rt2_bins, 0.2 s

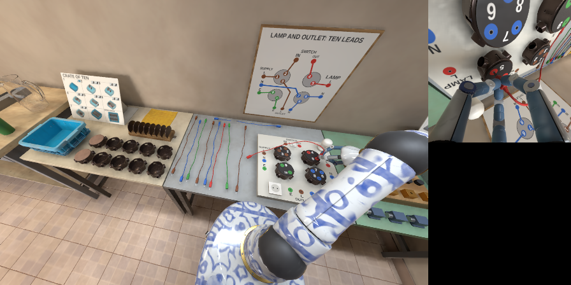R 512 -294 107, 41 49 -77, 39 67 63, 4, tips 0 -6 143, 12 4 145, -11 4 145. Base. Head 12 52. Camera 14 166 716, 61 12 -78, 20 -98 0

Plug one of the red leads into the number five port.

0 128 129 122 128 128 128 238 128 128 128 127 128 128 128 128 128 128 128 128 128 128
